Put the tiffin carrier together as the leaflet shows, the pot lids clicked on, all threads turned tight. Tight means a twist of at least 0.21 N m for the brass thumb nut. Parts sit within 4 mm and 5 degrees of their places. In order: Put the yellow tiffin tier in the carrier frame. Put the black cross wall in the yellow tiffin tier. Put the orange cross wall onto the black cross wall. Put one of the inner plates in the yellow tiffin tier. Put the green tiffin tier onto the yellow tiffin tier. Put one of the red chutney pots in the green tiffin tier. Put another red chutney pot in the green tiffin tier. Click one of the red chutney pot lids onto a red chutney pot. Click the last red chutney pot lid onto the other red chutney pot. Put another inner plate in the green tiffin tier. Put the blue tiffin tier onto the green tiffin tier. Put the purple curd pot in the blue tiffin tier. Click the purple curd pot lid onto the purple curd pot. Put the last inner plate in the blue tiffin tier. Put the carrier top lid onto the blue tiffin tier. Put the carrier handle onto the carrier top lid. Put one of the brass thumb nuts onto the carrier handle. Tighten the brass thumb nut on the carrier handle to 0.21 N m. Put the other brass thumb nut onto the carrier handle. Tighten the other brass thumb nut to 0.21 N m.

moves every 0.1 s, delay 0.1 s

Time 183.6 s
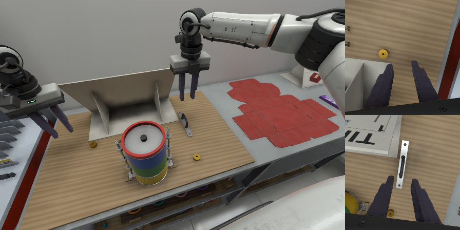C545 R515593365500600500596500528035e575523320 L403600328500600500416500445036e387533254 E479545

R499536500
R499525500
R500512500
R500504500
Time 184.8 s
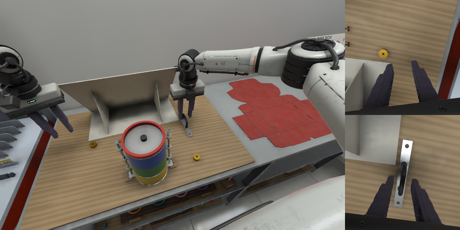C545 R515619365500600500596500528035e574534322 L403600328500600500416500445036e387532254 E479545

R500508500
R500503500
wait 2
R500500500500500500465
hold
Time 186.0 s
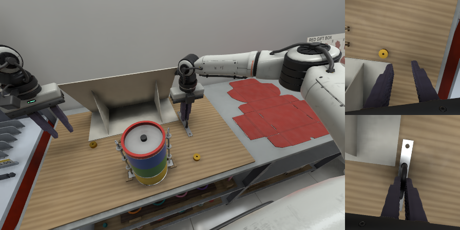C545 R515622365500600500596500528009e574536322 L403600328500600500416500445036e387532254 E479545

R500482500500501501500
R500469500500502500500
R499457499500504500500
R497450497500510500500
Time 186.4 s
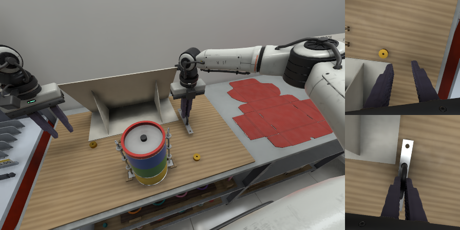C545 R515615365500600500596500527009e575532322 L403600328500600500416500445036e387532254 E479545

R497448494500516500500
R494449489500520500500e500473496
R491450485500523500500
R487454479499525500500
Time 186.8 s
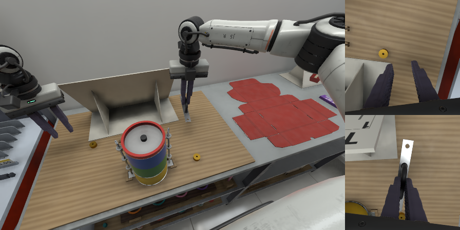C545 R514593363500600501600500505009e576522320 L403600328500600500416500445036e387532254 E479545

R484458474499527500500
R481463469500528500500
R479468464500529500500
R477475460499529500500e490479494
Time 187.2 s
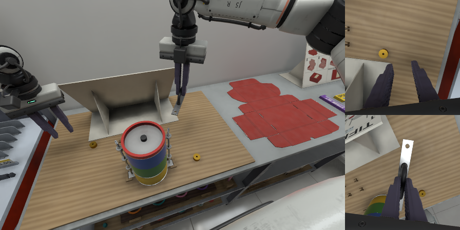C545 R507574352500600501594500466009e574512318 L403600328500600500416500445036e387533254 E479545

R475480459499529500500
R474484458500529500500
R473486457500528500500
R473487456500527501500
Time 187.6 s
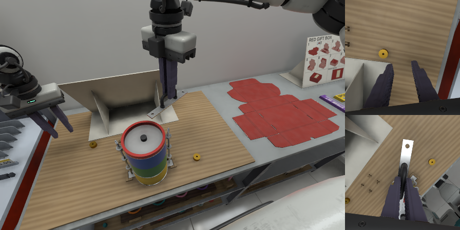C545 R496565334501600501571500429009e569504316 L403600328500600500416500445036e387532254 E479545

R473488456499525501500
R474493457499521500500e478481490
R476499461499518500500
R485510475500513500500
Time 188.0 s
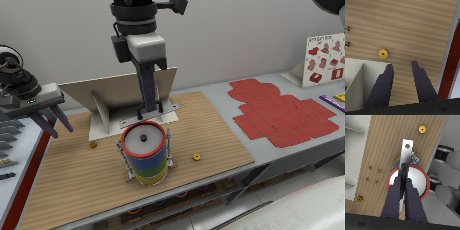C545 R485560315501600500541500409009e559496312 L403600328500600500416500445036e387532254 E479545

R494518489500507501500
R499513498499503501500
R500504500
R500500501500500500500
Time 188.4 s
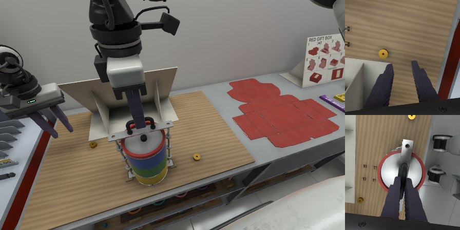C545 R480565308500600500529500404009e555495311 L403600328500600500416500445036e387532254 E479545

hold
hold
R500502500
R500505500
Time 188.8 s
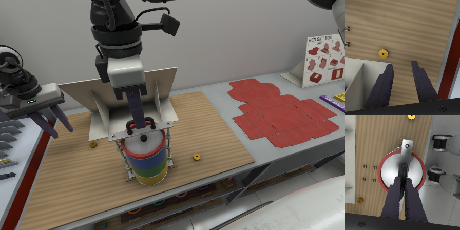C545 R480565308500600500528500404009e555495312 L403600328500600500416500445036e387532254 E479545

R500507500
R500508500
R500507500
R500507500
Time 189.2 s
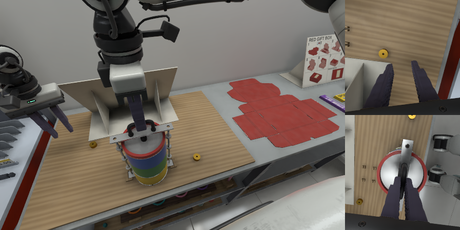C545 R480568308500600500529500404009e555496312 L403600328500600500416500445036e387532254 E479545

R500507500
R500507500
hold
hold
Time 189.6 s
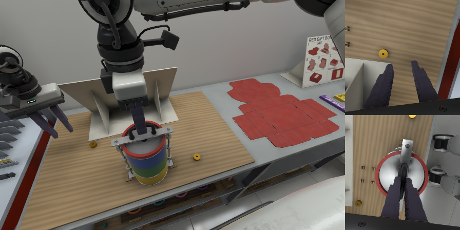C545 R480572308500600500529500404009e555498313 L403600328500600500416500445036e387532254 E479545

hold
R500500499500500500527 L500500500500500500510
hold
hold
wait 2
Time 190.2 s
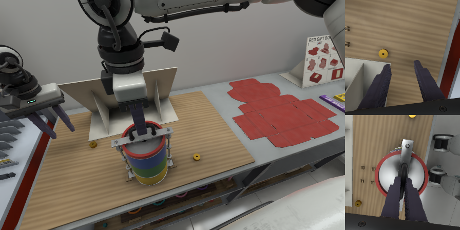C545 R480572308500600500528500404017e555498313 L403600328500600500416500445046e387532254 E479545

hold
hold
hold
R500495500 L503503501
R500486500 L509507504
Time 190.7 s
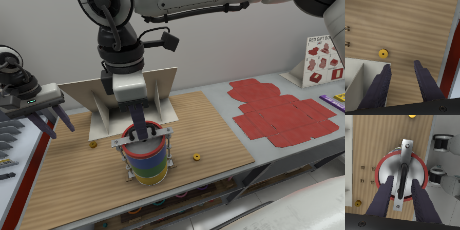C545 R480572308500600500529500404036e555498313 L403600328500600500416500445046e387532254 E479545

R507480502 L516514507500501500500
R518479505500498500500 L523520510
R529489508500496500500 L525526510500501500500
R537509510500496500500e536506501 L522529509500502500500
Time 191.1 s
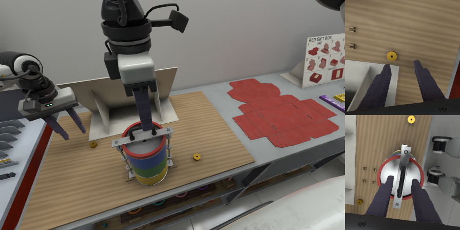C545 R485564309500600500530500405036e559495312 L411607331500600500416500446046e391535258 E479545

R540523511500496499500e539512502 L514528506
R541527511500495499500e539517502 L507522504
R541527511500494500500e540519499 L502514501
R541526511500494500500 L501506500
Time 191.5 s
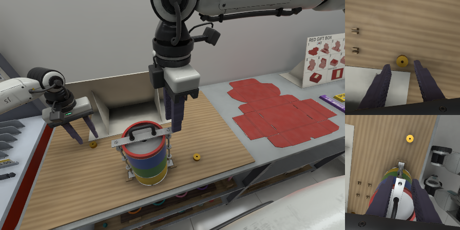C545 R503573314500600500537500407036e576501313 L416618334500600500415500447046e395541262 E479545

R541526511500494499500
R541527511500495499500
R541526511500495500500 L499500500
R541526510500495500500
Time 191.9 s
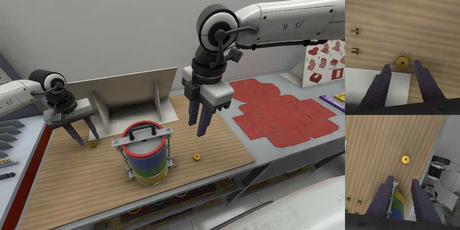C545 R521585319500600500545500411036e593510310 L416619334500600500415500447046e395541262 E479545

R540526511500495499500e534518483
R540526511500496499500
R533522509500497499500
R523518506
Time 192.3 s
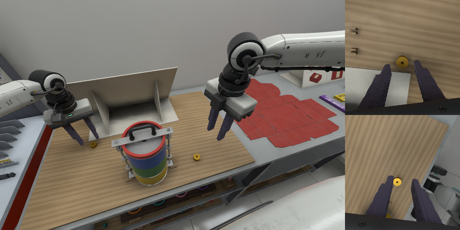C545 R538596323500600500551500414036e609520303 L416619334500600500415500447046e395542262 E479545

R513512503501499500500
R505505502 L500500500
hold
R499500500500500499500
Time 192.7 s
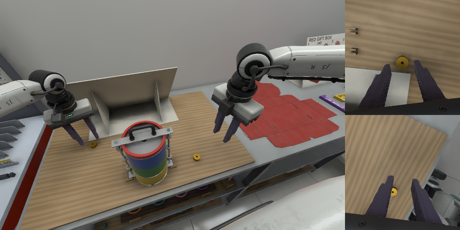C545 R543600325499600501552501415036e614524299 L416619334500600500415500447046e395542262 E479545

hold
hold
L500508500
L501515500
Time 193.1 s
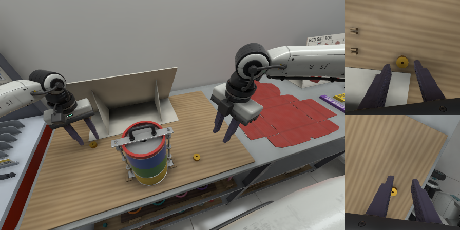C545 R543600324500600500552500415036e613524299 L416619334500600500415500447046e395542262 E479545

L501517499
L500515499
L499513500
L500511500
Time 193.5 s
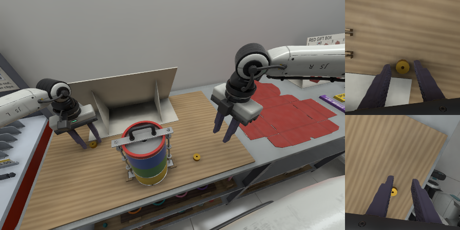C545 R543600324500600500552500415036e613524299 L416626333500600500415500447046e396545262 E479545

L500507500
hold
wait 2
L500500500500500500464
hold
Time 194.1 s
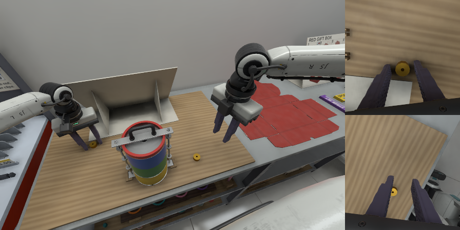C545 R543600324500600500552500415036e613524299 L416629333500600500415500447046e396546263 E479545

hold
hold
hold
hold
hold
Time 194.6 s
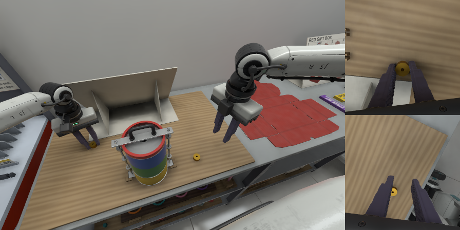C545 R543600324500600500552500415036e613524299 L416629333500600500415500447027e396546263 E479545

hold
L500495500
L500486500500498500500
L502473499500491500500
L504461497500482500500
L508454494500474500500
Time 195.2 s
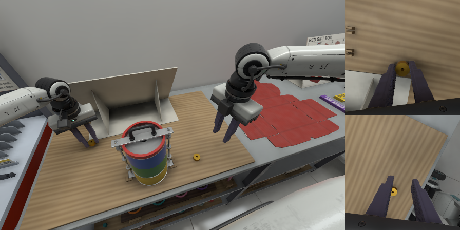C545 R543600324500600500552500415036e613524299 L416623333500600500418500442027e395543262 E479545

L513454491500469500500
L516459489499466500500
L519465488499466500500
L521469487499466499500
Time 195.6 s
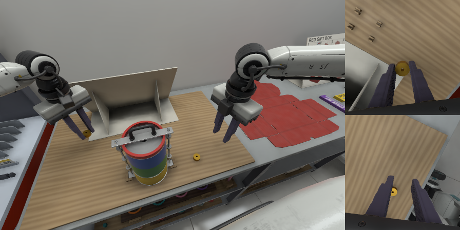C545 R543600324500600500552500415036e613524299 L421604330500600500451500413027e393534260 E479545

L522472485500466499500
L523475484500465500500
L524477485500465500500e502483499
L524477485499466499500
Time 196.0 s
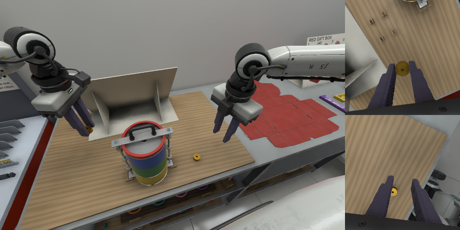C545 R543600324500600500552500415036e613524299 L431591324500600501501501400027e392528259 E479545

L524477484499466499500
L524477484500465500500
L525476484500465500500
L527475483500466499500
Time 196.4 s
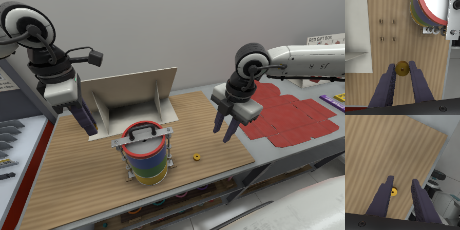C545 R543600324500600500552500415036e613524299 L441581317500600501550501413027e394521259 E479545

L528474482499466499500
L529471480499466500500
L532468479500467500500
L529474481500473500500
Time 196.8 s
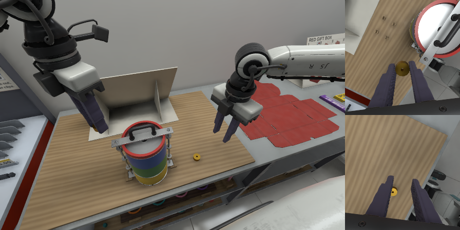C545 R543600324500600500552500415036e613524299 L454569309500600500586500449027e398513260 E479545

L521486486499482500500
L512495492499491499500
L505499497500496499500
L501500500
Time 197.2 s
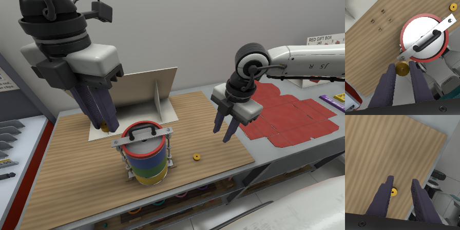C545 R543600324500600500552500415036e613524299 L463562302500600500597500476027e402506260 E479545

L499500501500500500500
hold
L500504500500495500500
L500510500500485500500e499499499
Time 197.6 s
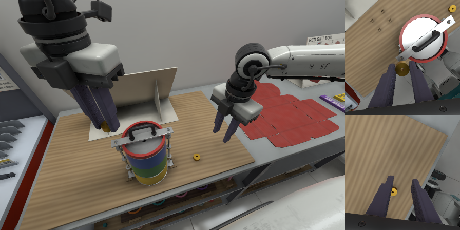C545 R543600324500600500552500415036e613524299 L463562302500600500597500477027e402506260 E479545

L500514501500477500500e499498498
L500514501500473500500
L500515501500472500500
L499517501500472500500
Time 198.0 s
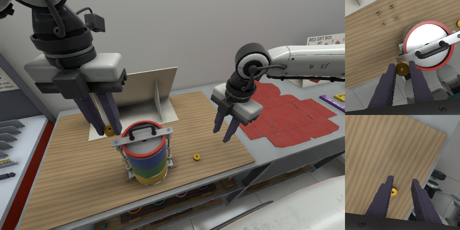C545 R543600324500600500552500415036e613524299 L463567303500600500600500508027e402506260 E479545

L500517501500479500500
L500513500500490500500
L500509500
L500506500
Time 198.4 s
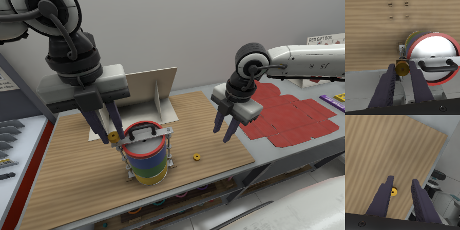C545 R543600324500600500552500415036e613524299 L463574303500600500593500537027e401507260 E479545

L500506500
L500505500
L500504500
hold
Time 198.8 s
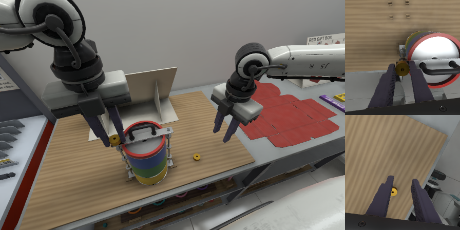C545 R543600324500600501552500415036e613524299 L463576303500600500593500537027e401508261 E479545

L500503500500512500500
L500503500500533500500
L500503500500548500500
L500503500500553500500
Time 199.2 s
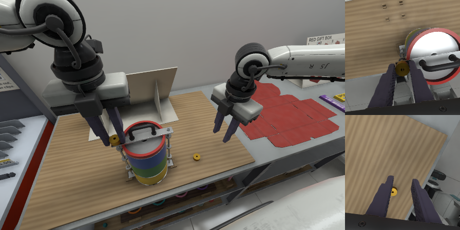C545 R543600324500600501552500415036e613524299 L463576303500600500599500516027e401510261 E479545

L500503500500554500500e498508502
L500503500500554500500
L500503500500554500500
L500503500500554500500
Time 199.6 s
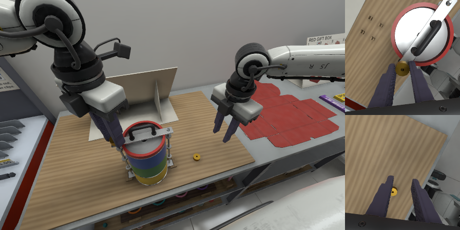C545 R543600324500600501552500415036e613524299 L463576303500600500581500441027e400513262 E479545

L500503500500554500500
L500502500500554500500
L500502501500554500500
L500502501500554500500
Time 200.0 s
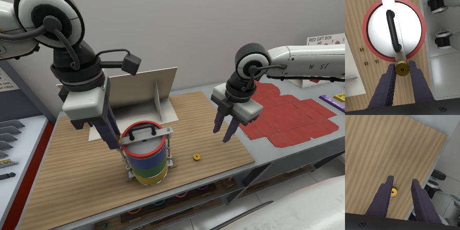C545 R543600324500600500552500415036e613524299 L463576303500600500504500400027e400519264 E479545

L500502501500554500500e499506501
L500502501500554500500
L500502501500554500500
L500502501500554500500
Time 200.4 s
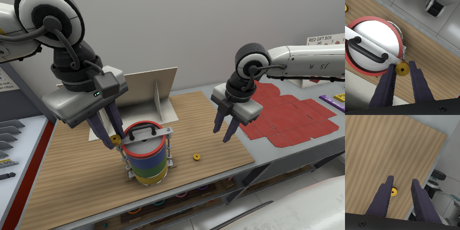C545 R543600324500600501552500415036e613524299 L463576303500600500439500421027e400521264 E479545

L500502501500554500500
L500502501500554500500
L500502501500553500500
L500502501500553500500e500505501
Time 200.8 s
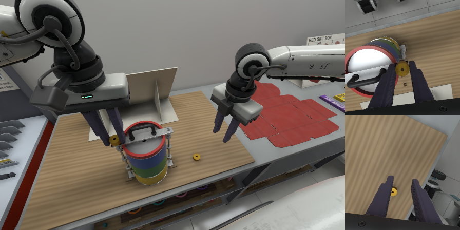C545 R543600324500600501552500415036e613524299 L463576303500600500401500489027e400524265 E479545

L500502501500554500500
L500502501500554500500
L500502501500542500500
L500502501500521500500
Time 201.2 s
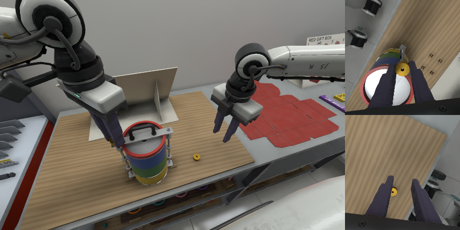C545 R543600324500600501552500415036e613524299 L463577303500600500428500569027e400527266 E479545

hold
hold
L500502501500500500510
L500502501500500500507
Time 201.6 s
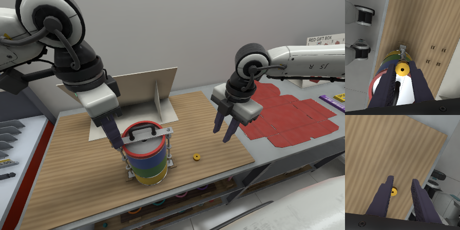C545 R543600324500600501552500415036e613524299 L463577303500600500435500576027e400527266 E479545

hold
hold
L500500500500497500500
L500500500500478500500
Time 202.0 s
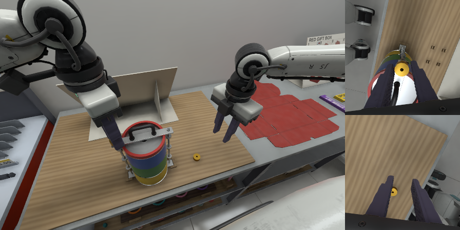C545 R543600324500600500552500415036e613524299 L463577303500600500434500575034e400527266 E479545

L500500500500458500500
L500500500500450500500
L500500500500448500500e498491497
L500500500500447500500
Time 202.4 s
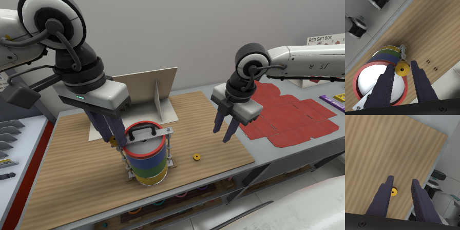C545 R543600324500600500552500415036e613524299 L463577303500600500403500525034e400526266 E479545

L499500500500447500500
L499500500500448500500
L500500499500448500500
L500500499500447500500
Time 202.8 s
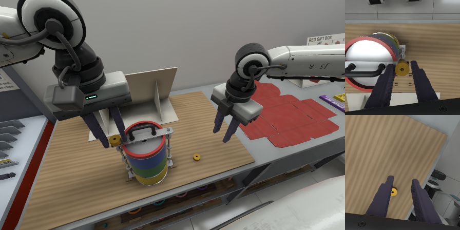C545 R543600324500600500552500415036e613524299 L463577303500600500414500449034e400523265 E479545

L500500500500447500500
L500500500500448500500
L500500500500448500500e499491497
L500500500500447500500
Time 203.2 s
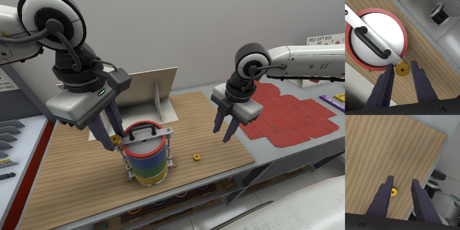C545 R543600324500600500552500415036e613524299 L463577303500600500486500401034e400519264 E479545

L500500500500447500500
L501500500500448500500
L500499500501448500500
L500500500501448500500
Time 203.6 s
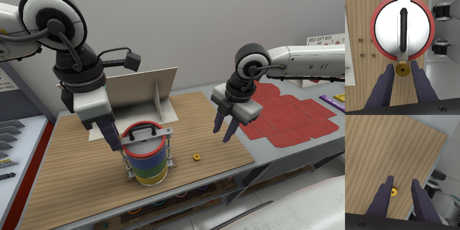C545 R543600324500600500552500415036e613524299 L463577303500600500553500415034e400517263 E479545

L500500500500447500500e500489496
L500500500500447499500
L501500500500448500500
L500500499500448500500
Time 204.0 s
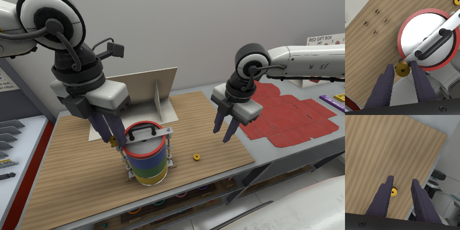C545 R543600324500600500552500415036e613524299 L463577303500600500598500478034e400513262 E479545

L500500500500447500500
L500500500500447500500
L501500500500448500500e503487496
L500500500500448500500
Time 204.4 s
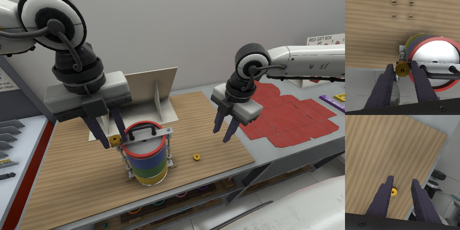C545 R543600324500600500552500415036e613524299 L463577303500600500584500554034e401509261 E479545

L500500500500448500500
L500500500500447500500
L500500500500447500500
L500500500500448500500
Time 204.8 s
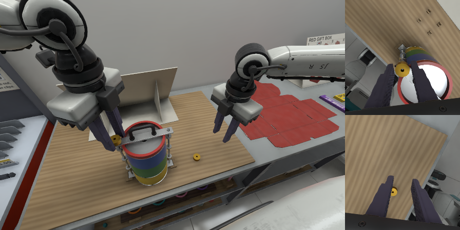C545 R543600324500600500552500415036e613524299 L463577303500600500521500598034e402504259 E479545

L500500500500451500500
L500500500500469500500
hold
hold
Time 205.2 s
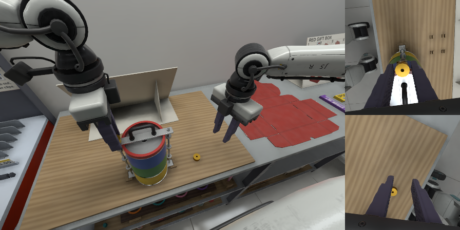C545 R543600324500600500552500415036e613524299 L463577303500600500465500594034e404499258 E479545

hold
L500499500500500500476
hold
L500500500
hold
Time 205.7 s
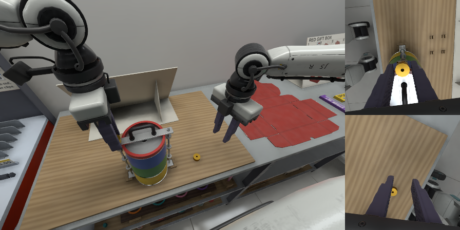C545 R543600324500600500552500415036e613524299 L463577303500600500465500594034e404499258 E479545

hold
hold
L500500500500512500500
L500500500500533500500
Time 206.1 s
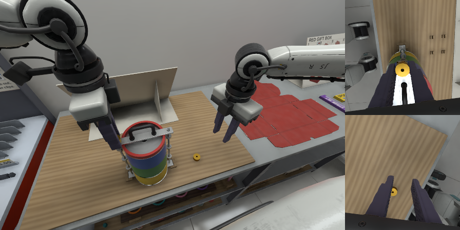C545 R543600324500600500552500415036e613524299 L463577303500600500471500596027e404500258 E479545

L500500500500548500500
L500500500500552500500
L500500500500552500500e497509503
L500500500500552500500
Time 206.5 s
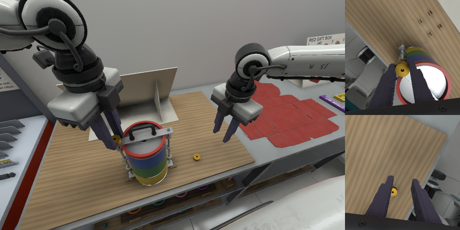C545 R543600324500600500552500415036e613524299 L463577303500600500535500594026e402504259 E479545

L500500500500553500500
L500500500500553500500
L500500500500553500500
L500500500500553500500
